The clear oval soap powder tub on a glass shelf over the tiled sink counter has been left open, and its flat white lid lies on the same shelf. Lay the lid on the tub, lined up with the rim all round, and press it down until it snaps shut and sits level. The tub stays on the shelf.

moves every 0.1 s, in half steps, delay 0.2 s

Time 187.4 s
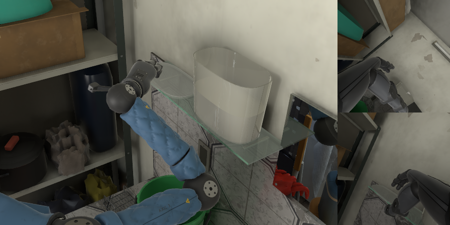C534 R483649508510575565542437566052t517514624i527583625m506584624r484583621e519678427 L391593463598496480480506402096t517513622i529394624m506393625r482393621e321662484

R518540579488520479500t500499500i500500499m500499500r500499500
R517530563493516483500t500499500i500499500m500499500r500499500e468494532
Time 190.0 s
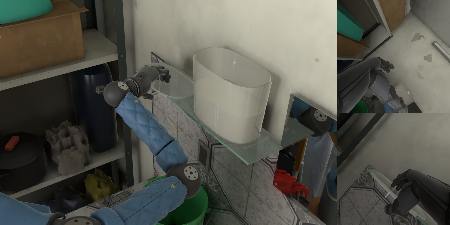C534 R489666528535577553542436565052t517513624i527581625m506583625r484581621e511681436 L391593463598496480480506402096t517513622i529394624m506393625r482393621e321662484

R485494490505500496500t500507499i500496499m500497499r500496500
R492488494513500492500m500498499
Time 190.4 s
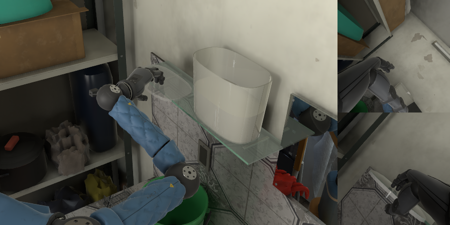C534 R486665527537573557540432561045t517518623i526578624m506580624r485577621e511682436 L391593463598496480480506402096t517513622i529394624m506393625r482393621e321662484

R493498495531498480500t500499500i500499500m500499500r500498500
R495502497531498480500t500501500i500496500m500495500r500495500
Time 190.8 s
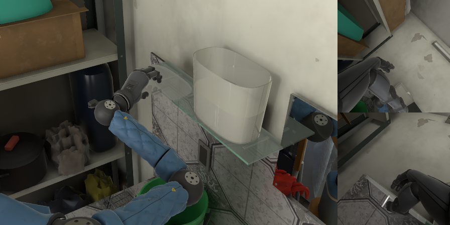C534 R486664527546552572528415544039t517521623i526575624m506578624r485574621e513686433 L391593462598496480480506402096t517513622i529394624m506393625r482393621e321662484

R495504497533500481500t500503500i500496500m500495500
R497502498531500480500t500503500i500496500r500495500e501518491
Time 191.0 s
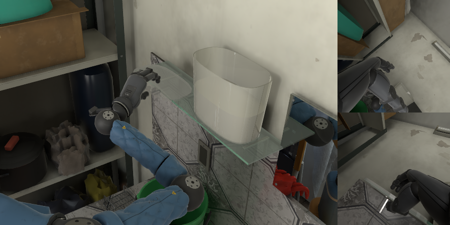C534 R485664528550539578521408533034t517522623i526572624m506574624r485571621e513690431 L391593462598496480480506402096t517513622i529394624m506393625r482393621e321662484

R497500498531500480500t500503500m500496500
R495502497531500480500t500503500i500496500m500495500r500495500
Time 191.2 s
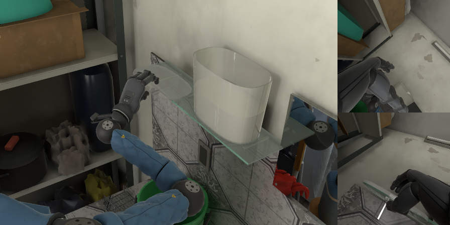C534 R485664528552525581513403521030t517524623i526569624m506571624r485569621e513692430 L391593463598496480480506402096t517513622i529394624m506393625r482393621e321662484

R497502498531498480500t500503500i500496500
R499500502530498482500t500503500i500496500m500495500
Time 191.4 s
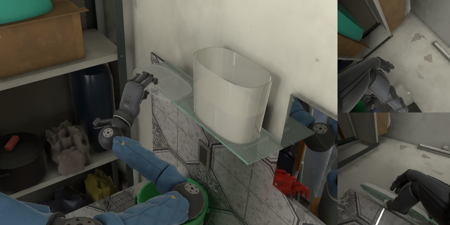C534 R485664528554511584506401510026t517526623i525568624m506569624r486566621e513694430 L391593463598496480480506402096t517513622i529394624m506393625r482393621e321662484

R500498500518500488500t500503500m500496500
Rt500503500m500499500
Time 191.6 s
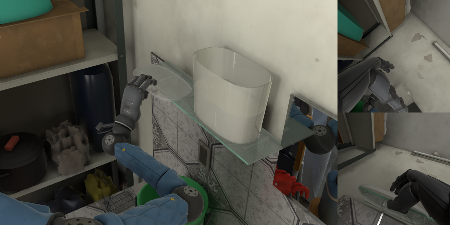C534 R485664528553498585499400498022t517527623i525565624m506566624r486564621e512696429 L391593463598496480480506402096t517513622i529394624m506393625r482393621e321662484

Rt501514496i499493498m500497499
Rt500501500i500500501m500499500
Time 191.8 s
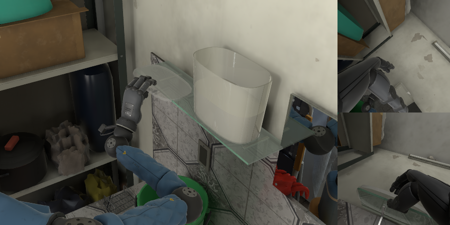C534 R484664528553495584497400496018t517529623i525564624m506564624r486564621e512696429 L391593463598496480480506402096t517513622i529394624m506393625r482393621e321662484

Rt501508498i500496499m500496499
Rt501514495i499492497m500494498
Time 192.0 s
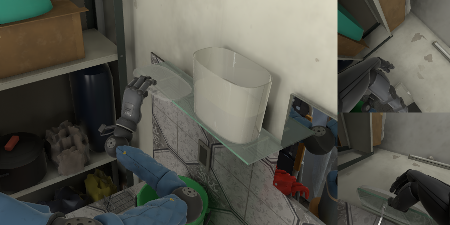C534 R484664528553495584497400496009t518536622i525560624m506563624r486564621e512696429 L391593463598496480480506402096t517513622i529394624m506393625r482393621e321662484

Rt499495502i500502501m500501501
R501496496t499490503
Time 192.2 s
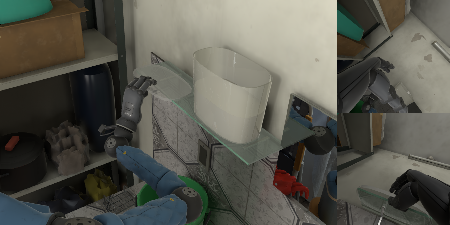C534 R485664528553495584497400496003t518539621i525558623m506560623r486564621e512696429 L391593462598496480480506402096t517513622i529394624m506393625r482393621e321662484

Rt499488503i501506501
R498496496t500496501i500502500
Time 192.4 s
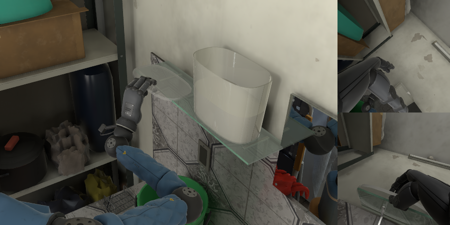C534 R485664528553495584497400496011t517534623i525562625m506562624r486564621e512696429 L391593463598496480480506402096t517513622i529394624m506393625r482393621e321662484

hold
hold
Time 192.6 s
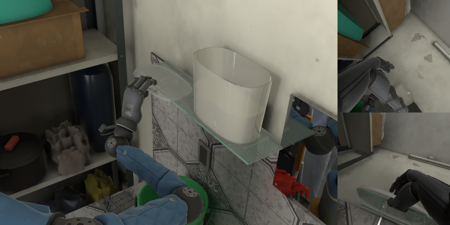C534 R485664528553495584497400496017t517530624i525564625m506563625r486564621e513696429 L391593463598496480480506402096t517513622i529394624m506393625r482393621e321662484

R501498496502498501500t500503500m500499500r500497500
Rt501509498i500496499m500497499r501494500
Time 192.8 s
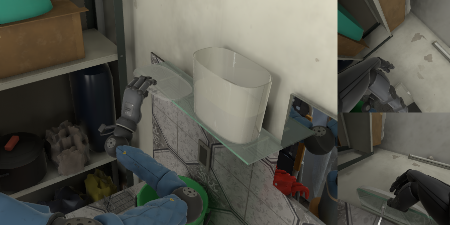C534 R485664528553495584497400496017t517530624i525564625m506563625r486564621e512696429 L391593463598496480480506402096t517513622i529394624m506393625r482393621e321662484

R500498497500498500500t500504500i500498500m500497500r500498500
R500498497t500505500i500496500m500495500r500495500
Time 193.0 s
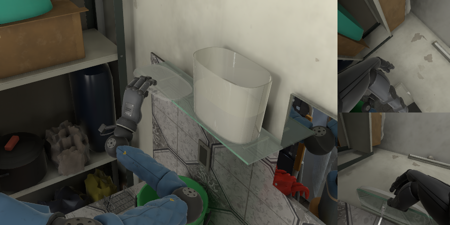C534 R485664528553495585497400495013t517533624i525563624m506562625r486561621e513696429 L391593463598496480480506402096t517513622i529394624m506393625r482393621e321662484

Ri500496500m500495500r500495500
Rt500505500i500495500m500495500r500495500
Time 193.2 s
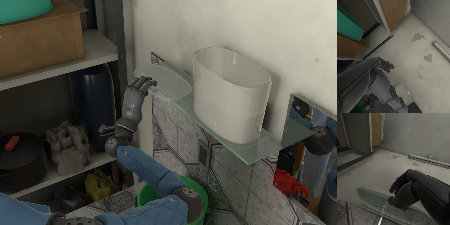C534 R485664528552495585497400495009t517535624i525561625m506560625r486559621e513696429 L391593463598496480480506402096t517513622i529394624m506393625r482393621e321662484

Rt500505500i500495500m500495500r500495500
Rt500500499i500496500m500497500r500499499
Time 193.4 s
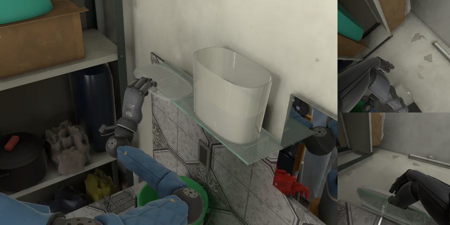C534 R485664528552495585497400495005t517537624i525559624m506557625r487556621e513696429 L391593463598496480480506402096t517513622i529394624m506393625r482393621e321662484

Rt500500499i500495500m500500499r500500499
Rt501514496i500495498m500496498r500497499
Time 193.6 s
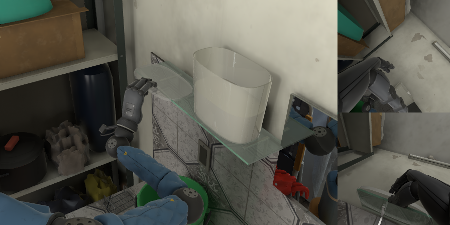C534 R485664528552495585497400496002t517537625i524556625m506555625r487555622e513696429 L391593463598496480480506402096t517513622i529394624m506393625r482393621e321662484

Rt503528489i499489494m500492496r500497499
Rt506539480i499482490m500488494r500495498
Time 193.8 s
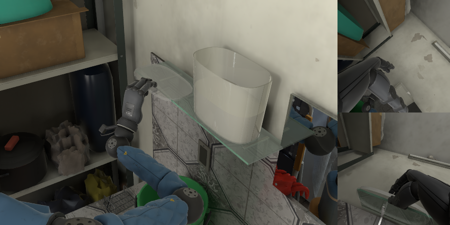C534 R485664528552495585497400496001t517537624i524554625m506555625r487555621e513696429 L391593463598496480480506402096t517513622i529394624m506393625r482393621e321662484

Ri498481490r501493497
R500494497t506536481
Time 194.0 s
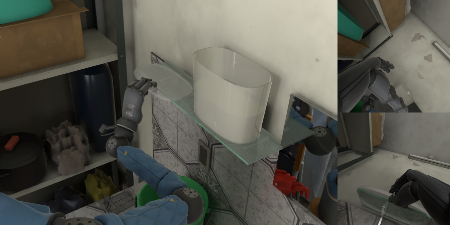C534 R485664528552495585497400496000t516539623i524555624m506555625r487555621e513696429 L391593463598496480480506402096t517513622i529394624m506393625r482393621e321662484

R500474497t506535481e500486507
R498450496e503474509
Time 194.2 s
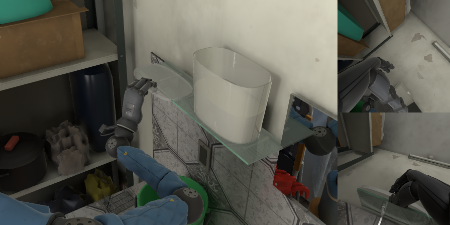C534 R485664528552495585497400496000t516540623i524555624m506555625r487555621e513696429 L391593463598496480480506402096t517513622i529394624m506393625r482393621e321662484

R499428494e503468509
R502412494e503462509
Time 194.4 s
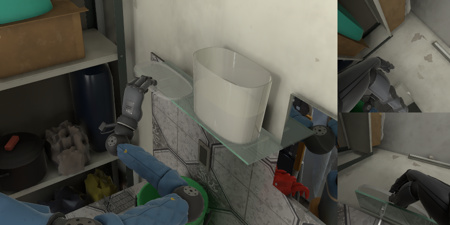C534 R485659528552495585497400496000t517540623i524556624m506554625r487553621e513693430 L391593463598496480480506402096t517513622i529394624m506393625r482393621e321662484

R504398491e502456511
R505392489501502498500e501450513
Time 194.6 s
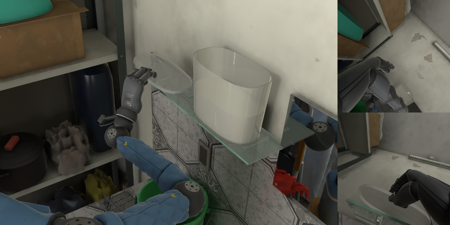C534 R485652528552495585497400496000t517540623i524556624m506554625r487553621e514692430 L391593463598496480480506402096t517513622i529394624m506393625r482393621e321662484

R505392489e498450513
R506392487500502500500e496448512
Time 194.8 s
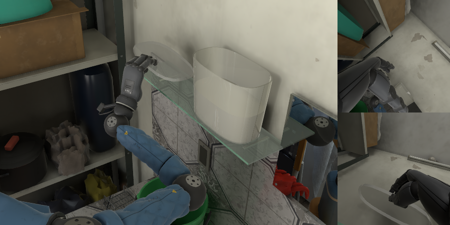C534 R486638527553495585497400495000t517540623i524556624m506554625r487553621e514684432 L391593463598496480480506402096t517513622i529394624m506393625r482393621e321662484

R512396479e503450502
R520404468e510454492
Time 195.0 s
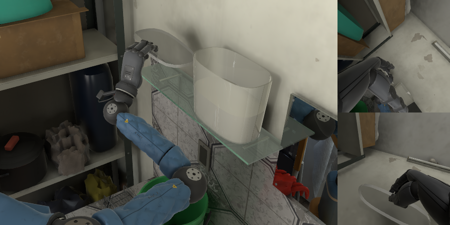C534 R487626526554495584497400496000t517540623i524556624m506554625r487553621e514678433 L391593463598496480480506402096t517513622i529394624m506393625r482393621e321662484

R536424445e528468471
R551450423e544484448
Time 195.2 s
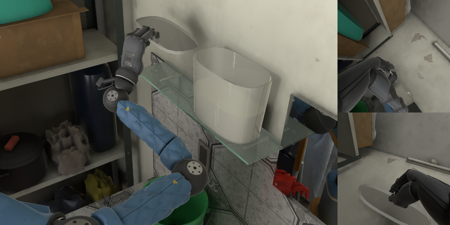C534 R488618524554495584497400496000t517540623i524556624m506554625r487553621e515675433 L391593463598496480480506402096t517513622i529394624m506393625r482393621e321662484

R559474415e551494431
R562490411502502501500e553500420
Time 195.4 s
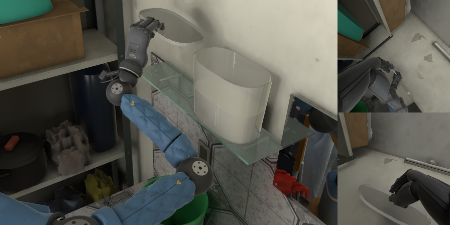C534 R493610518554495584497400496000t517540623i524556624m506554625r487553621e518671429 L391593463598496480480506402096t517513622i529394624m506393625r482393621e321662484

R562498411499502502500e549502412
R561500413496500502500e544498402
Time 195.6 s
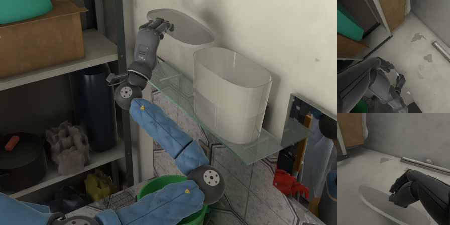C534 R501609506554495584497400495000t517540623i524556624m506554625r487553621e527670416 L392593462598496480480506402096t517513622i529394624m506393625r482393621e321662484

R561502413495500504500e538498397
R559502412492500504500e529496391
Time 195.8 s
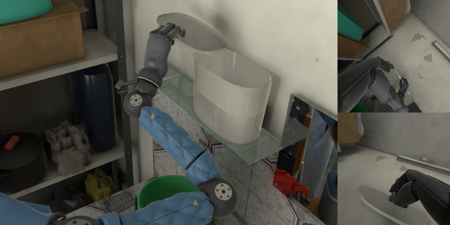C534 R507609499554496584498400496000t517540623i524556624m506554625r487553621e529670411 L392593462598496480480506402096t517513622i529394624m506393625r482393621e321662484

R561504413491500506500e522492381
R558502416491500506500e511488383
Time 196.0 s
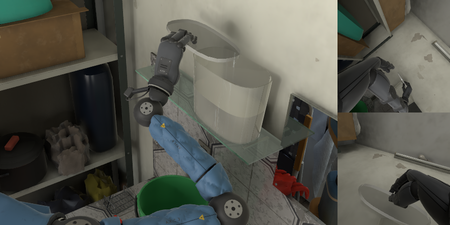C534 R516610487554500584500400500000t517540623i524556624m506554625r487553621e536670392 L392593463598496480480506402096t517513622i529394624m506393625r482393621e321662484

R549500427491500506500t506534482i498479490
R536500445492500504500
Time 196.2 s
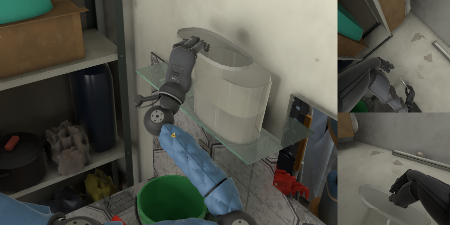C534 R523611477554504584502400503000t517540623i524556624m506554625r487553621e537669378 L392593462598496480480506402096t517513622i529394624m506393625r482393621e321663484

R518500471
hold
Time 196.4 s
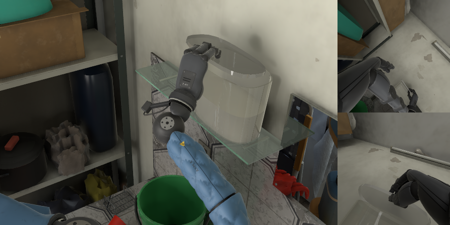C534 R527611471554508584504400506000t517540623i524556624m506554624r487553620e537668369 L392593462598496480480506402096t517513622i529394624m506393625r482393621e321663484

hold
hold
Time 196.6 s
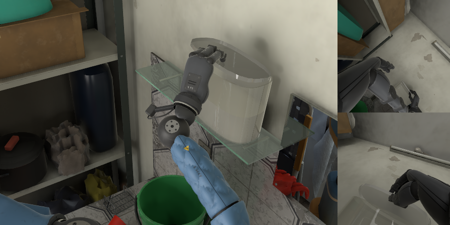C534 R528611470554508584504400507000t517540623i524556624m506554624r487553620e536668367 L392593462598496480480506402096t517513622i529394624m506393625r482393621e321663484

hold
hold
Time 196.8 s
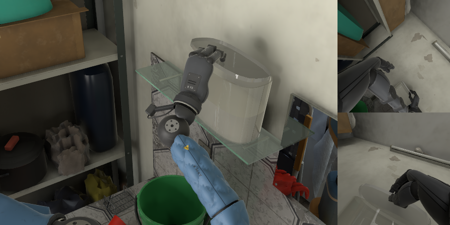C534 R528611470554508584504400507000t517540623i524556624m506554624r487553620e536668367 L392593463598496480480506402096t517513622i529394624m506393625r482393621e321663484

R496496492
R495496494
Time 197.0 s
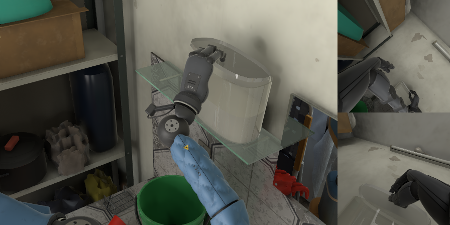C534 R528611470554508584504400507000t517540623i524556624m506554624r487553620e536668367 L392593463598496480480506402096t517513622i529394624m506393625r482393621e321663484

hold
R494496498
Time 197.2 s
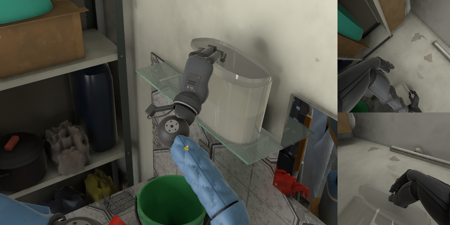C534 R528611470554508584504400507000t517540623i524556624m506554624r487553620e536668367 L392593462598496480480506402096t517513622i529394624m506393625r482393621e321663484

hold
hold
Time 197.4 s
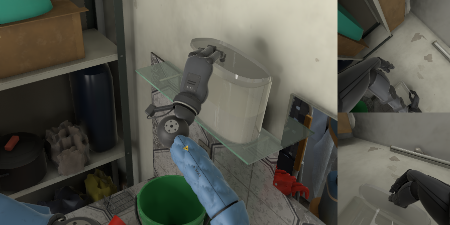C534 R528611470554508584504400507000t517540623i524556624m506554624r487553620e536668367 L392593462598496480480506402096t517513622i529394624m506393625r482393621e321663484

R502504501497498498500
R507512505495496494500
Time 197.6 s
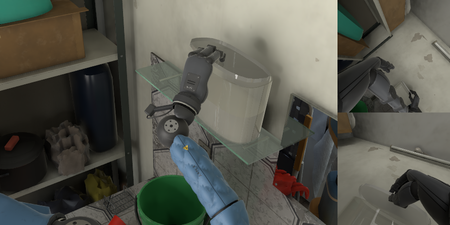C534 R528611470554508584504400507000t517540623i524556624m506554624r487553620e536668367 L392593463598496480480506402096t517513622i529394624m506393625r482393621e321663484

R506512502496498495500
R501506498496500499500
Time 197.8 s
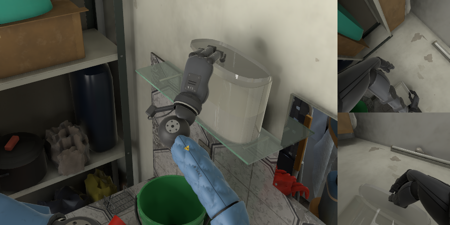C534 R528612471553509584503400509000t517540623i524556624m506554624r487553620e536668366 L392593463598496480480506402096t517513622i529394624m506393625r482393621e321663484

R497498498488500506500
R497492498481502513500
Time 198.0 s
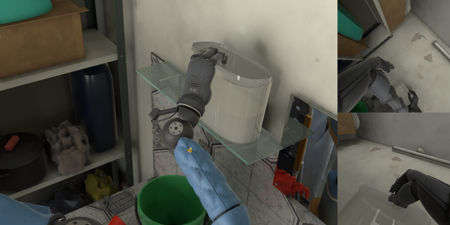C534 R529614471553509584502401510000t517540623i524556624m506554624r487553620e536668364 L392593462598496480480506402096t517513622i529394624m506393625r482393621e321663484

R497490498474502516500
R496492499473500515500
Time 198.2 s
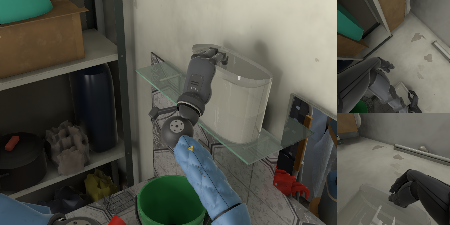C534 R530614471552519583507402518000t517540623i524556624m506554624r487553620e536667366 L392593462598496480480506402096t517513622i529394624m506393625r482393621e321663484

R496492499474500516500
R497492498473502518500t503527488i499483493m500492497r500497499
